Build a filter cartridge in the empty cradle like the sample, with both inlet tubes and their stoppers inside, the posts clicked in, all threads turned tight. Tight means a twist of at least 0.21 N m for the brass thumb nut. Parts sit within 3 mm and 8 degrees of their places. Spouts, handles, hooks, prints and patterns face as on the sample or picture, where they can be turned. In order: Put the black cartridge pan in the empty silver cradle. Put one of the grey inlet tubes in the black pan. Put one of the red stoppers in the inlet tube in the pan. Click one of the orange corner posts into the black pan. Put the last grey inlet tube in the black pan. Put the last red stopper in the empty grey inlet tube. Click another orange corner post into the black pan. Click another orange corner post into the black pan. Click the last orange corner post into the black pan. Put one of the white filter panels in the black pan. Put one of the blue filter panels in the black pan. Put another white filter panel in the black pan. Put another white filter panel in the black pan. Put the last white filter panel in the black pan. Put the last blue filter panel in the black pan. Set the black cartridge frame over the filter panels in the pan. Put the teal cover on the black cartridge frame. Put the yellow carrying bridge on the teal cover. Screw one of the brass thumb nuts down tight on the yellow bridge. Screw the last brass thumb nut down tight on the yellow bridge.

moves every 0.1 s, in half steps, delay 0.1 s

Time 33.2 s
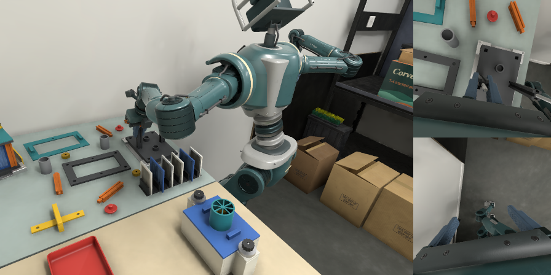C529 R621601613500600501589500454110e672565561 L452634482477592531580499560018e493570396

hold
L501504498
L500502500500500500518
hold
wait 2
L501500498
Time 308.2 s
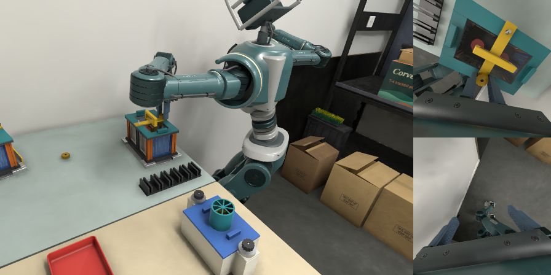C529 R590601634500600501597500477110e652566596 L473619495500600500438500578025e472563420

L500500500500604500500
L502500501500606500500
L503500499500604500500
L503500499500604500500e501498498
L501500498500604500500
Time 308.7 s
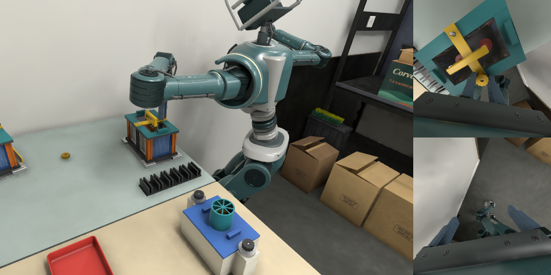C529 R590601634500600501597500477110e652566596 L473619495500600500531500595025e472563419

L500500500500606500500
L500500500500606500500
L500500500500604500500e500498500
L500500500500596500500
L500500500500562500500
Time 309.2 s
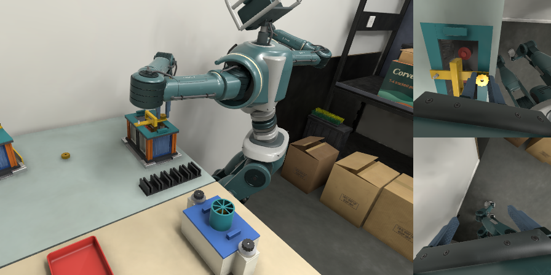C529 R590601634500600501597500477110e652566596 L473619495500600500596500526025e472563419

hold
hold
hold
L500500500500500500513
hold
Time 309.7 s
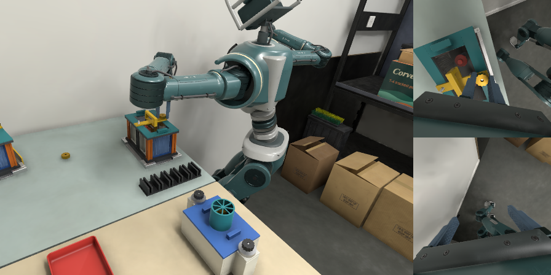C529 R590601634500600501597500477110e652566596 L473619495500600500600500508025e472564419

hold
hold
L501500498500476500500
L501500498500434500500
L500500500500406500500
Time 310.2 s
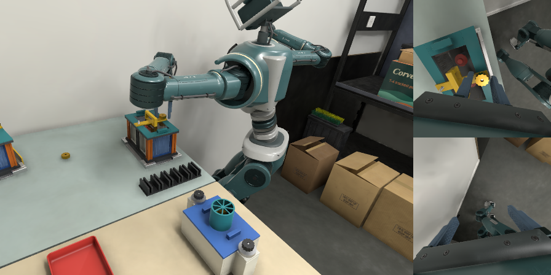C529 R590601634500600501597500477110e652566596 L473619495500600500598500522038e472564419

L500500500500396500500e501490503
L500500500500396500500
L500498500500396500500
L500500500500394500500
L500500500500396500500
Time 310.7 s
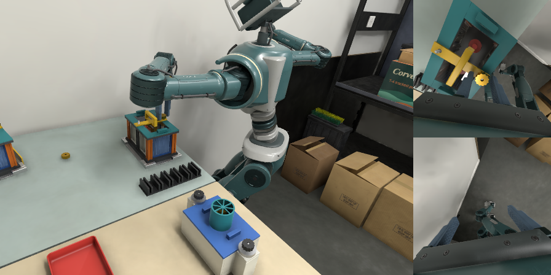C529 R590601634500600501597501477110e652566596 L473619495500600500536500593038e472563419

L500500500500396500500
L500500500500396500500e500496500
L500500500500396500500
L500500500502396501500
L500500500500396500500e501494503
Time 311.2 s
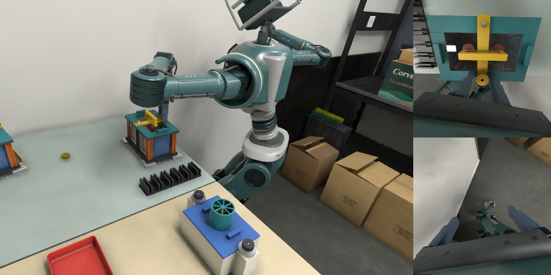C529 R590601634500600501597500477110e652566596 L473619495500600499450501586038e472563419

L500500500500394500500
L500500500500396500500
L500500500500396500500
L500500500500394500500e501492498
L500500500500396500500
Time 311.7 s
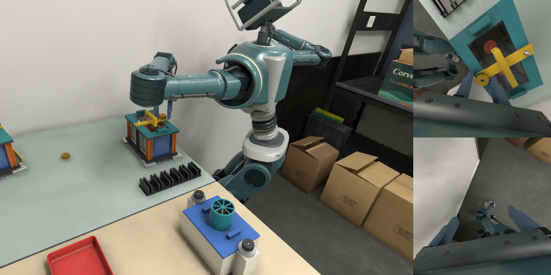C529 R590601634500600501597501477110e652566596 L473619495500600500400500496038e472562419

L500500500499396502500
L500500500500396500500
L502500501500394500500
L500500500500394500500
L500500500500396500500e501494498
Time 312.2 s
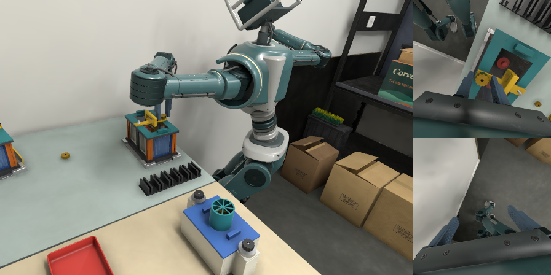C529 R590601634500600501597500477110e652566596 L473619495500600500450500414038e472562419

L500500500500396500500
L500500500500396500500
L500500500500396500500
L500500500500396500500e501494498
L500500500500394500500
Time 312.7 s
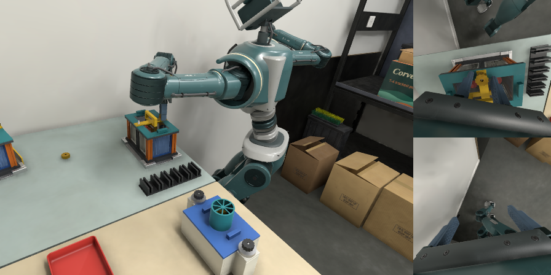C529 R590601634500600501597500477110e652566596 L473619495500600500535500406038e473561419

L500500500500396500500
L500500500500394500500
L500500500500418500500
L500500500500460500500e501490503
hold
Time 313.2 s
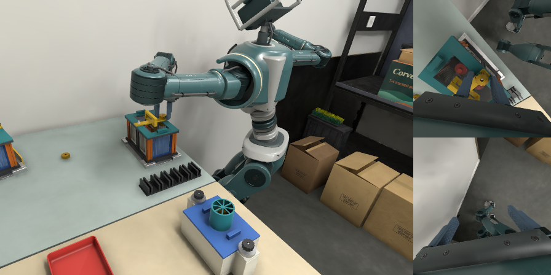C529 R590601634500600501597500477110e652566596 L473619495500600500597500475038e473560419

hold
L500500500500502500462
hold
hold
hold
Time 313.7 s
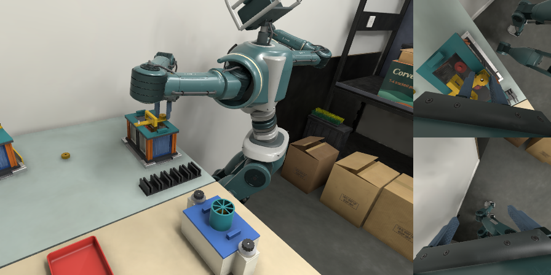C529 R590601634500600501597500477110e652566596 L473619495500600500597500476028e473560419

hold
hold
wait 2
L502500501500544500500
L502500501500588500500
L500500500500602500500
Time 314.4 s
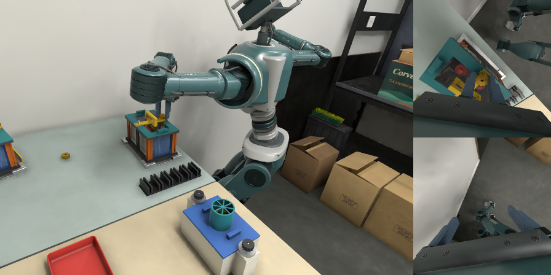C529 R590601634500600501597500477110e652566596 L473619495500600500584500446027e473560419

L500500500498604499500
L500500500500604500500
L500500500500604500500e500500500
L500500500500606500500
L500500500500604500500
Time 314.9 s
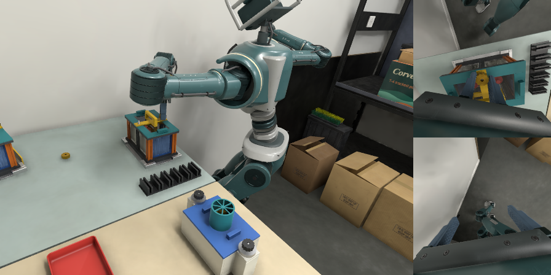C529 R590601634500600501597500477110e652566596 L473619495500600500501500400027e473561419

L500500500500604500500e500498504
L500500500500604500500
L500500500500604500500
L500500500500606500500
L500500500500604500500e500500500
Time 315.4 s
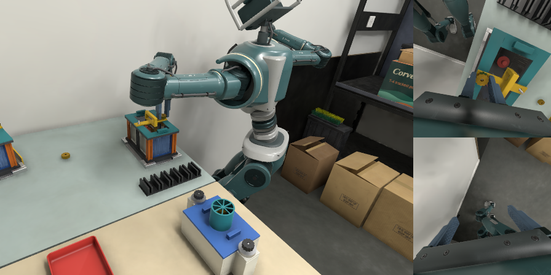C529 R590601634500600501597500477110e652566596 L473619495500600500423500436027e472562419

L500500500500606500500
L500500500499604502500
L500500500500604500500
L500500500500606500500e501494498
L500500500500604500500
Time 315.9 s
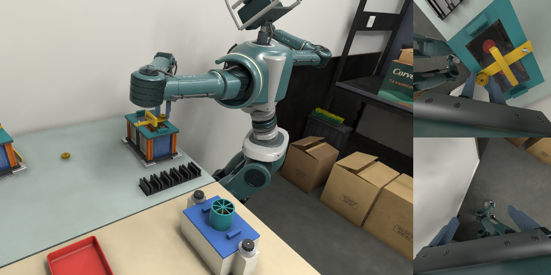C529 R590601634500600501597500477110e652566596 L473620495500600500408500539027e472562419

L500500500500606500500
L500500500500604500500
L500500500500606500500
L500500500500606500500
L500500500500604500500e501494498
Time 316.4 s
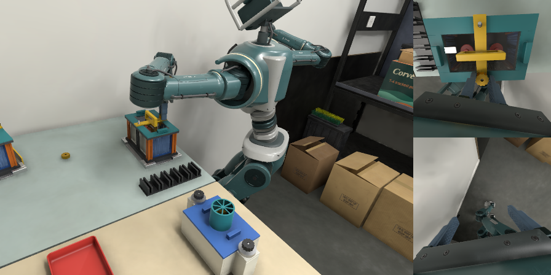C529 R590601634500600501597500477110e652566596 L473620495500600500483500599027e472563419

L500500500500604500500
L500500500500606500500
L500500500500604500500
L500500500500604500500
L500500500500604500500
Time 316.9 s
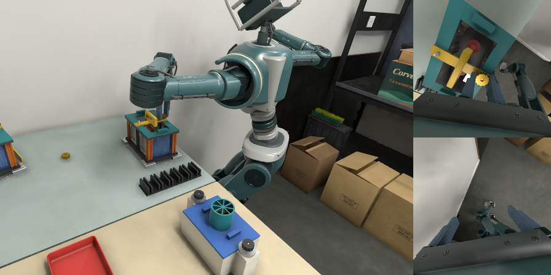C529 R590601634500600501597500477110e652566596 L473620495500600500573500568027e472564419

L500500500500604500500e500498500
L500500500500596500500
L500500500500560500500
L500500500500520500500
L500500500500504500500
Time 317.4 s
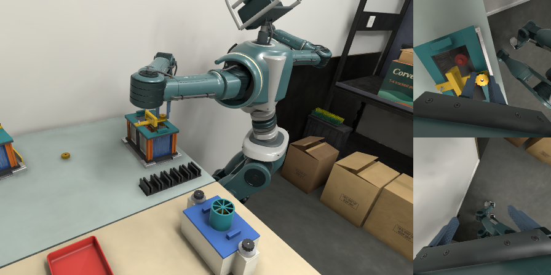C529 R590601634500600501597500477110e652566596 L473620495500600500600500509027e472564419

hold
L500500500500500500511
hold
hold
hold
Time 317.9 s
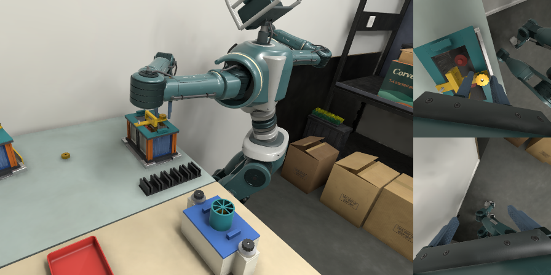C529 R590601634500600501597500477110e652566596 L473620495500600500600500509038e472564419

L500500500500492500500
L501500498500456500500
L501500498500416500500
L500500500500398500500e501492498
L500500500500396500500
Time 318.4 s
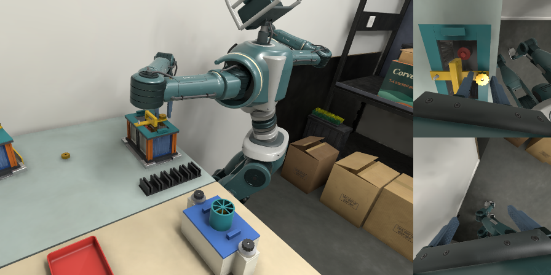C529 R590601634500600501597501477110e652566596 L473620495500600500582500558038e472563419

L500498500500394500500
L500500500500394500500
L500500500500396500500
L500500500500396500500e500494504
L500500500500394500500
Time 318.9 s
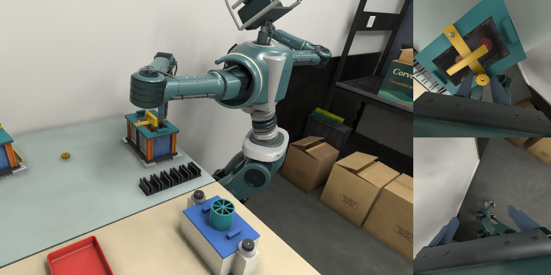C529 R590601634500600501597500477110e652566596 L473620495500600499495501600038e472563419

L500500500500396500500
L500500500500396500500
L500500500500396500500e501494498
L500500500500394500500
L500500500499394502500
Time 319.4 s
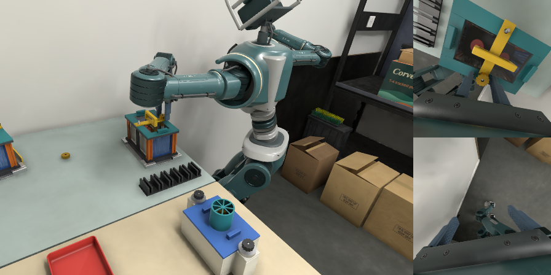C529 R590601634500600501597500477110e652566596 L473620495501600500419501559038e472562419

L500500500499396502500
L500500500502394501500e503494499
L500500500502394501500
L500500500500394500500
L500500500500396500500
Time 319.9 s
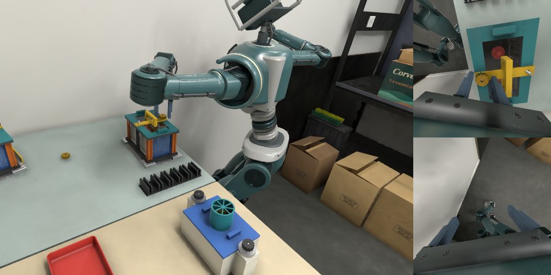C529 R590601634500600501597501477110e652566596 L473620495500600500411500454038e472562419

L500500500500396500500
L500500500500396500500e500494500
L500500500500396500500
L500500500500394500500
L500500500500402500500
